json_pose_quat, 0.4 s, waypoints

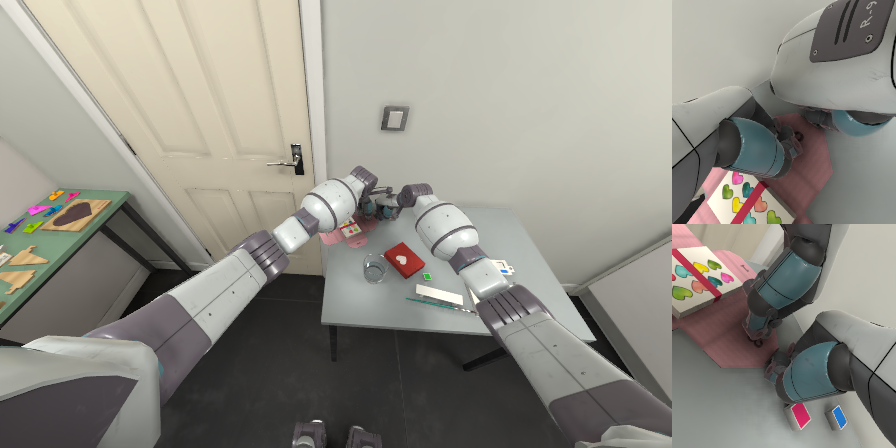R 832 -129 798, 11 -10 -99, 73 68 1, 0, tips 47 78 127, 30 53 79, 7 50 80. L 788 -31 802, -35 -6 -93, -93 -11 36, 0, tips 46 -80 125, 29 -56 79, 8 -50 80. Base. Camera 112 9 1540, 66 8 -75, 12 -99 0
{"right": {"position": [0.832, -0.129, 0.798], "rotation": [0.069, 0.400, 0.914, -0.023], "gripper": 0.000, "thumb": [0.047, 0.078, 0.127], "index": [0.030, 0.053, 0.079], "middle": [0.007, 0.050, 0.080]}, "left": {"position": [0.788, -0.031, 0.802], "rotation": [0.141, 0.737, -0.651, -0.116], "gripper": 0.000, "thumb": [0.046, -0.080, 0.125], "index": [0.029, -0.056, 0.079], "middle": [0.008, -0.050, 0.080]}, "base": [0.000, 0.000, 0.000]}

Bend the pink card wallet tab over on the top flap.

{"right": {"position": [0.832, -0.123, 0.800], "rotation": [0.065, 0.399, 0.914, -0.025], "thumb": [0.046, 0.081, 0.125], "index": [0.030, 0.053, 0.080]}, "left": {"position": [0.787, -0.030, 0.793], "rotation": [0.145, 0.737, -0.648, -0.129], "thumb": [0.046, -0.081, 0.126], "index": [0.028, -0.055, 0.080]}}
